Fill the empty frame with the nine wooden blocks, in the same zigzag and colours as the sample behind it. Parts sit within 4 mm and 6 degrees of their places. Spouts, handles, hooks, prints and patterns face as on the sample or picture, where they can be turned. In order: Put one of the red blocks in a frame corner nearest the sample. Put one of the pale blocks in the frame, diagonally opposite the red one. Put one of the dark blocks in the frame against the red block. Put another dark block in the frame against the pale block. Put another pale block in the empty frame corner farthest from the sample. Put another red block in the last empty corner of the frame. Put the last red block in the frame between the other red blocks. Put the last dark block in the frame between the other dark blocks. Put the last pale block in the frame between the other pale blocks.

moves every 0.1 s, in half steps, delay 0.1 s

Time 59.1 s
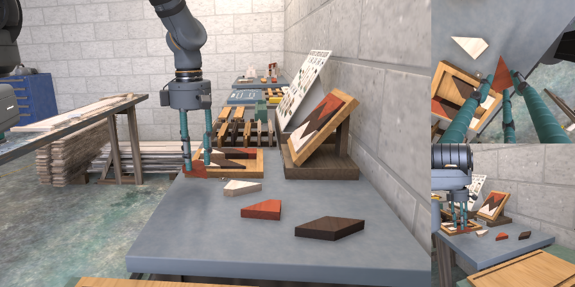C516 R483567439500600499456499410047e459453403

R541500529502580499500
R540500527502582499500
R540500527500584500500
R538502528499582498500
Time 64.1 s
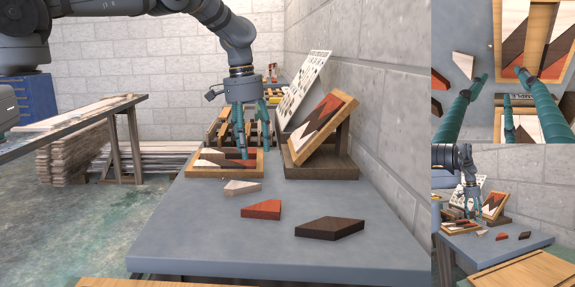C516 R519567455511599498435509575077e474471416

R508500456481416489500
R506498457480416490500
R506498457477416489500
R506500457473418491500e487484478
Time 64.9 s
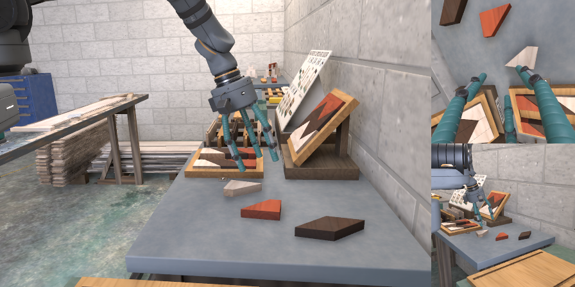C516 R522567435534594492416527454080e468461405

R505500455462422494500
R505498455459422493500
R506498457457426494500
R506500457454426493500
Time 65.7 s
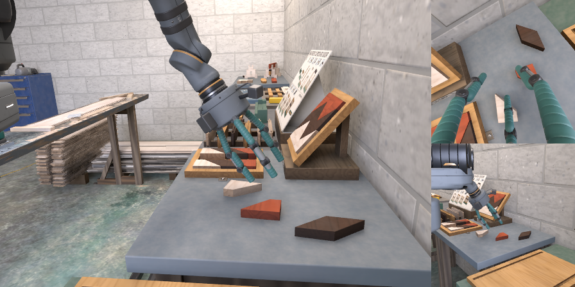C516 R525566417555582487515475404080e464457400

R506500457445432496500
R507500459445436496500
R505502460445442498500e497516495
R504508467453452499500
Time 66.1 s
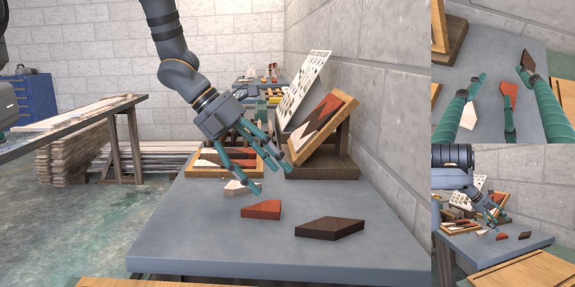C516 R526566407565575485555440442080e463458398

R504512471462464499500
R503512483475476499500
R500510491485488501500
R501504497493496499500
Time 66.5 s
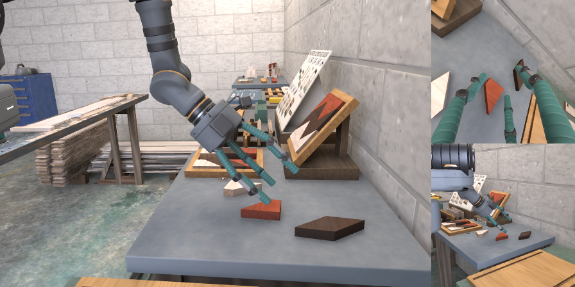C516 R527568401570569484566428480080e464461398

hold
hold
hold
R499508498501500502500
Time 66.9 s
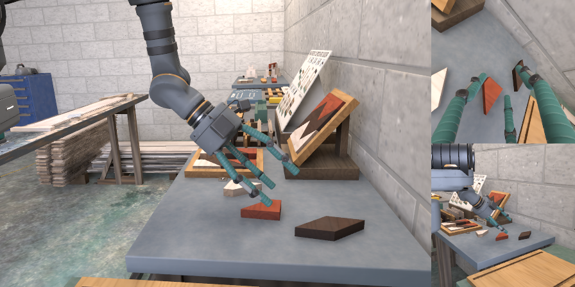C516 R527569401571568483566427483080e464462398

R499516498
R500522496
R501526497501500502481
R500520500
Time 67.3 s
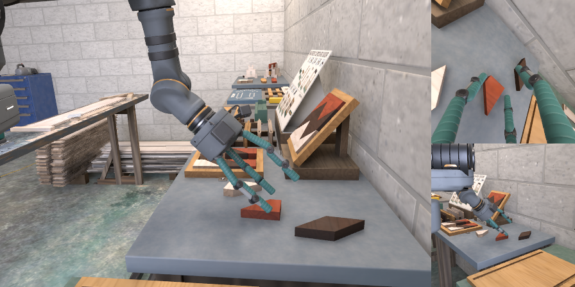C516 R527572401570569483567428483080e464465399

R500510500
hold
R499502498
hold
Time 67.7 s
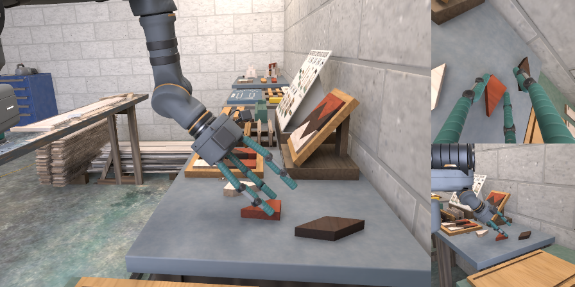C516 R527574401570570484568428483065e465467399

hold
R500494500500500500507
R500484500
R500468504
R500456513
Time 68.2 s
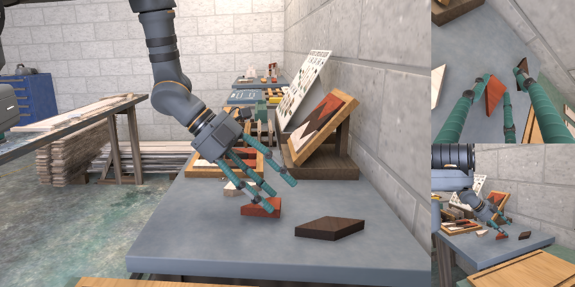C516 R527572401570570484568428483065e465465398

R499458534502500499500
R497468557502498499500
R495480580502496499500
R496492597504496498500
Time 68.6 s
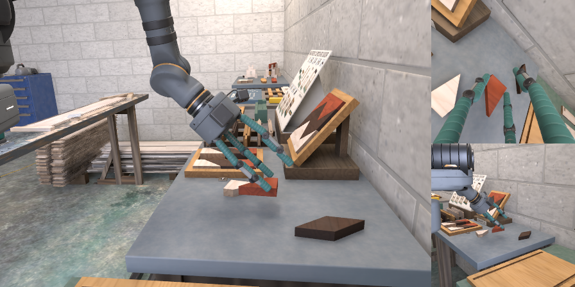C516 R526564410570570486568428483065e462458401

R496498606504496498500
R495500607504494498500
R493500608504494498500
R494500605506494499500
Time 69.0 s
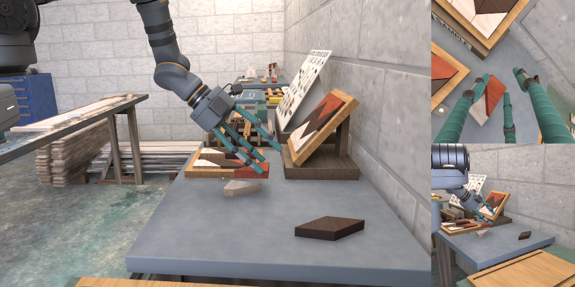C516 R525564433571570489568428484065e460460414

R494500605506494499500e484522550
R495498607505494497500e482524549
R495498603504496498500
R494502601504494498500
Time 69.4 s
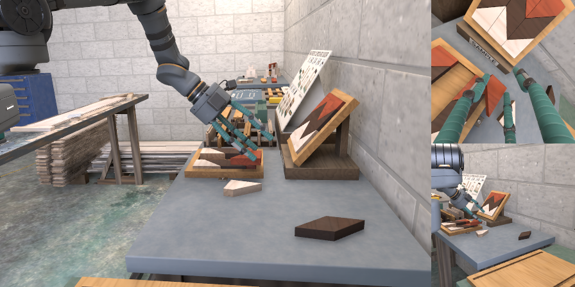C516 R523563456572569494568428483065e456464427

R495506585504494498500
R497508566504496498500
R500506540
R500504522504498498500
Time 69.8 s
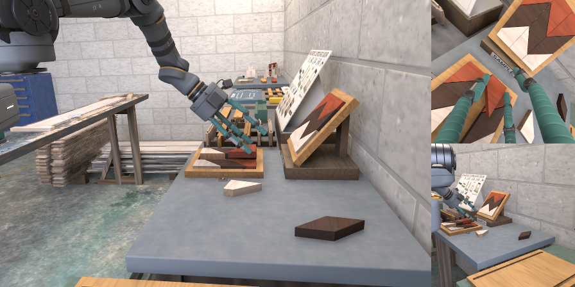C516 R522565473572569497568428484065e453470438

R500504509
hold
hold
R500502500498498501500
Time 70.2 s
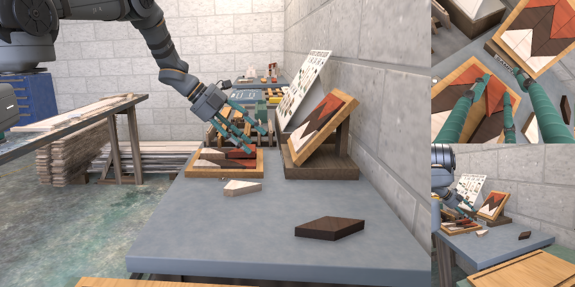C516 R522566475573569499567428483065e453472439

R498506501
R500508500
R500508500
R500506496498500501500
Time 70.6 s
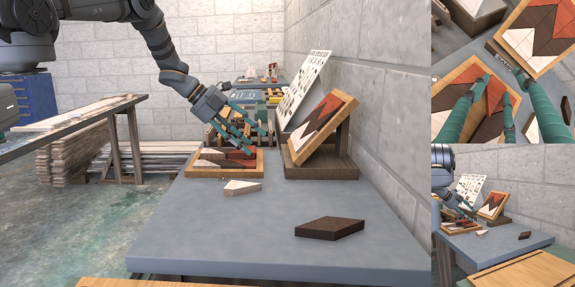C516 R522567475573569499568428484065e453473439

R498504496496500502500
R500506500492500502500
R502508504487500502500
R502512504487500502500
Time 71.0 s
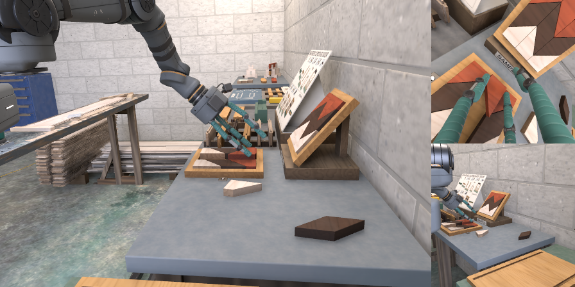C516 R522568475572570495569428488065e453474440

R502512504491500500500
R503510501496500500500
R503506501
hold
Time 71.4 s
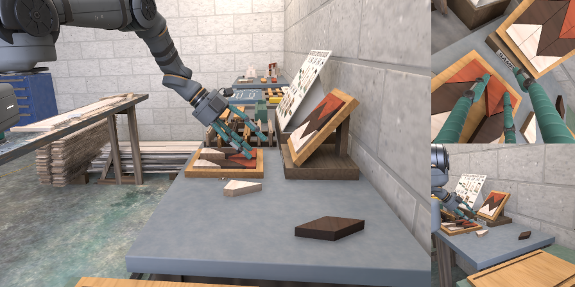C516 R523571476571570491569428492065e453477444

hold
hold
R500500500500500500510
R500500500500500500505
hold
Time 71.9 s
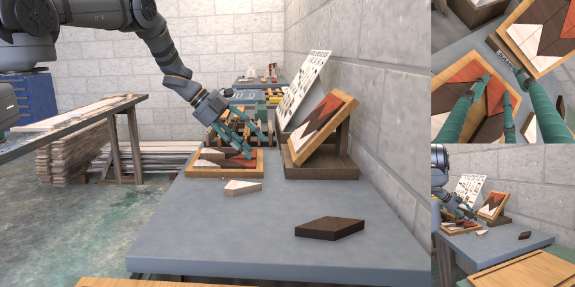C516 R523571476571570491569428492067e453478444

hold
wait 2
R501494497
R503486492
R508480471
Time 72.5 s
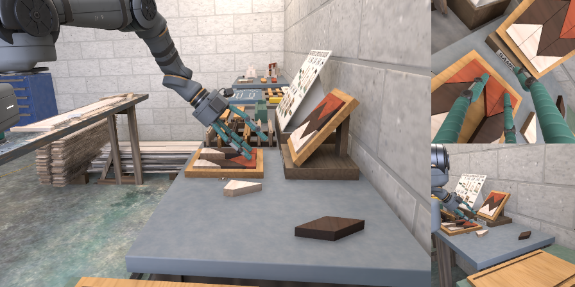C516 R523570475571570491569428492070e453477444

R513480449500502500511
R520488423500504500500
R526496407500506500500
R529500399500506500500
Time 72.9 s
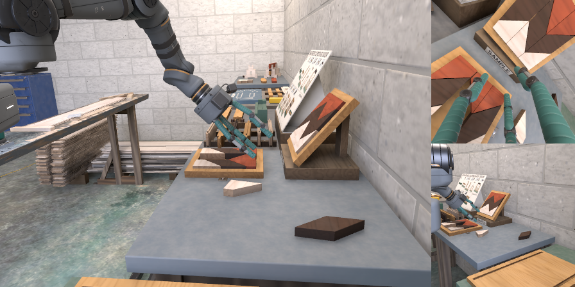C516 R526567465571569491569428491075e456471437

R529500395501506502500e532482429
R529500395499506503500
R530500392500506500500
R529500395500506500500
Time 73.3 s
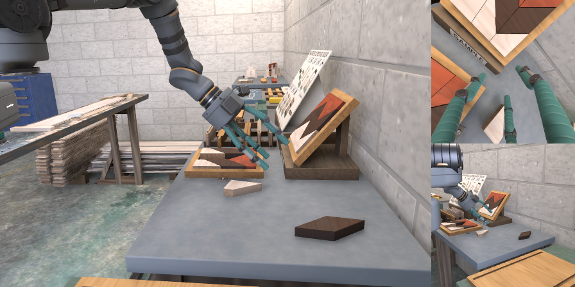C516 R532566442571570488569428488081e463466423

R529500395500508500500
R529500395500506500500
R530500392500506500500
R528500393500506500500
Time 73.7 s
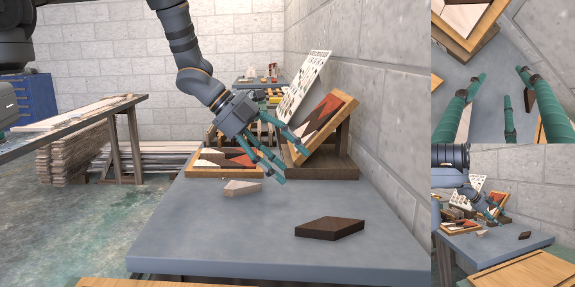C516 R539566419570569485568428484081e469464408

R529502395498506501500
R527502400500506500500
R528502402500506500500
R523504415500506500500
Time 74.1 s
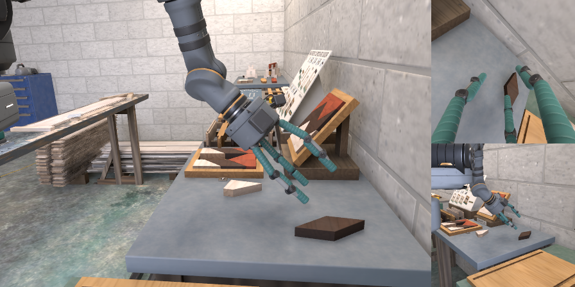C516 R545567396569570482567428481081e475463392

R517508434
R511508459
R506506479
R503504492500502500500
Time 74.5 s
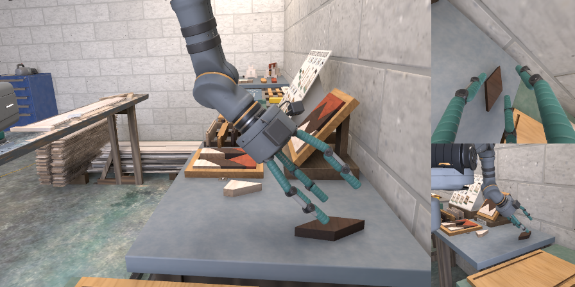C516 R549568382569570480567428479081e478464381

R501502497
R500500500
hold
hold
R500508500
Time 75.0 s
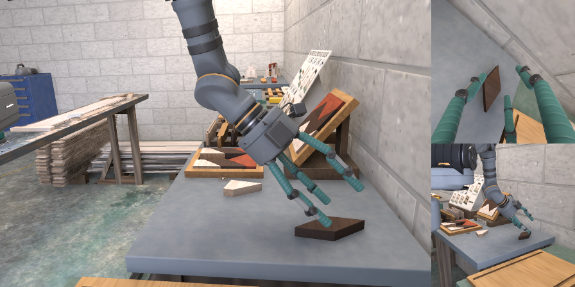C516 R550569380569570480566428479081e478464381

R501516502499500498500
R501522502
R501526502497500499481
R500520500
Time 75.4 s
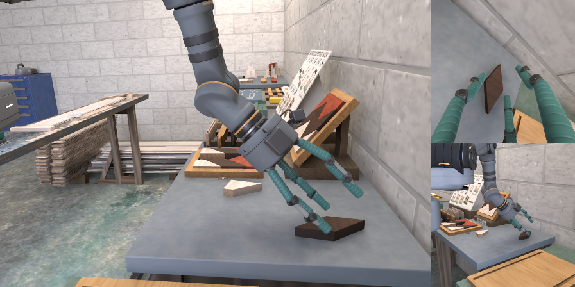C516 R550572381569569479566428479081e479467382

R500512500
hold
hold
hold
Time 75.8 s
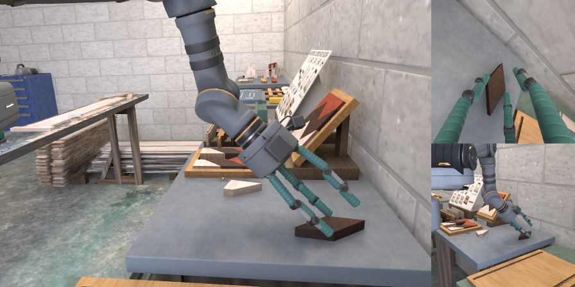C516 R550575381569569478566427480065e479470383

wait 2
R500492500500500500506
R500482500
R497468504e485470492
R494458510
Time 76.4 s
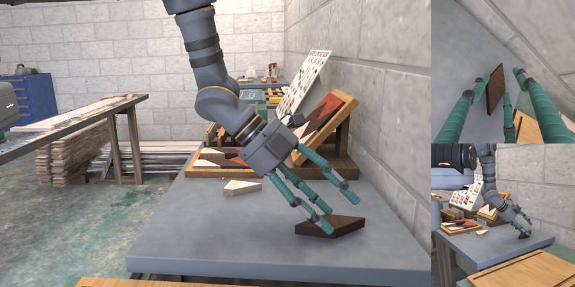C516 R550573381569569479566427480065e479468382

R485458529500498500500
R479466553498496501500
R470482575
R461494588496496502500
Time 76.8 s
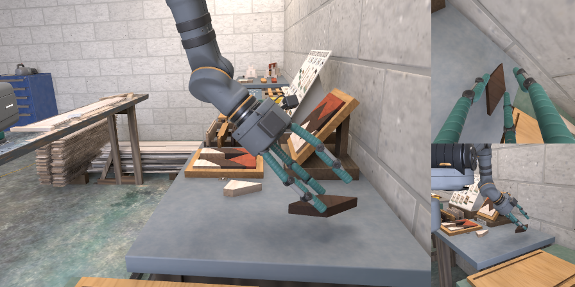C516 R547564387570569480566428481065e475461385

R457498594
R457500594498496501500
R457500594497496499500
R455500595496494502500
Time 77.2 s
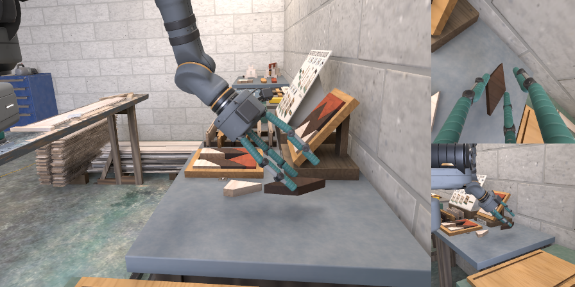C516 R538563407570569480567428484065e469460401

R456500597496494502500
R458500596498496501500
R457500594497496499500
R455500595497494499500
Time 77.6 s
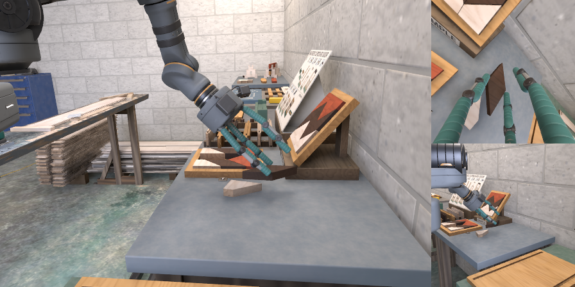C516 R528564428570569481568428488065e462461418

R456500597498494501500
R456500597498494501500e460518555
R457500594498496501500
R457500594498496501500
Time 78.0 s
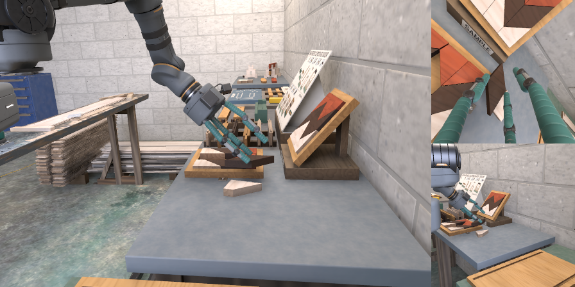C516 R518564449570569483569428493065e453464432

R459500594498494501500
R459500589497494499500
R465504575497496499500
R474508560498496501500
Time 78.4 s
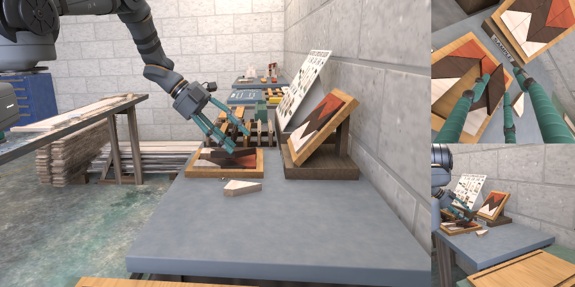C516 R508564469570569483569428496065e445468445

R484508539
R492506520
R497502508
hold
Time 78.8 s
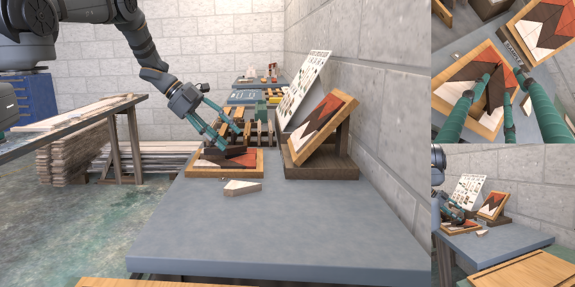C516 R504565479570569484570428498065e441473451

hold
hold
R500502500499498498500
R498504501
R497506499499498498500
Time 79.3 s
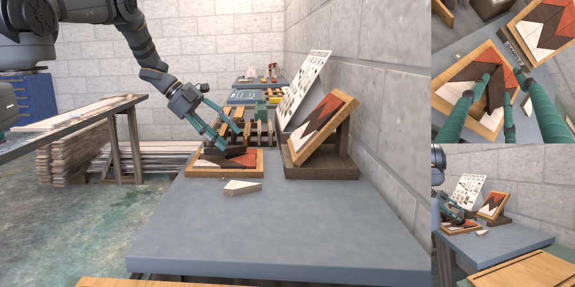C516 R504566479571569484570428499065e441473451

R498506501498498496500
R500508500
R499508503500500500500
R499506503
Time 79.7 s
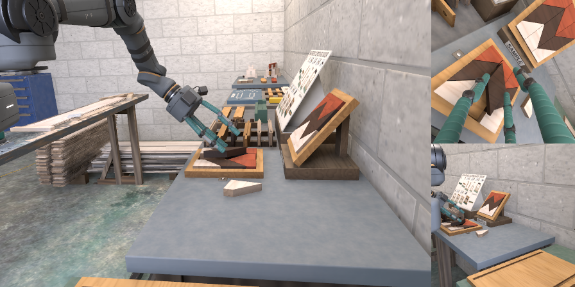C516 R504567479572567484568427500065e440475451

R500504504503500501500
R502504499508500498500
R502508495514500497500
R504510494513500498500
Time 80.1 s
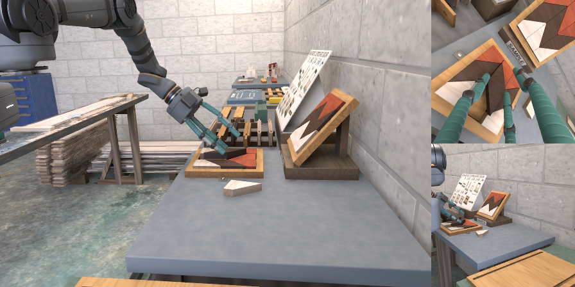C516 R504568479572568486568427498065e440475451

R505512496509500500500
R504510498
R504506498
hold
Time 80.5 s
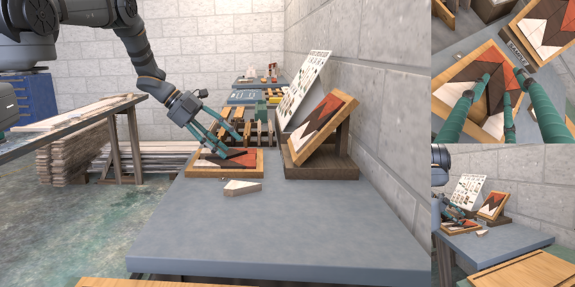C516 R504571478573568491567427493065e441475448

hold
hold
hold
R502500499500500500510
R502500499500500500505
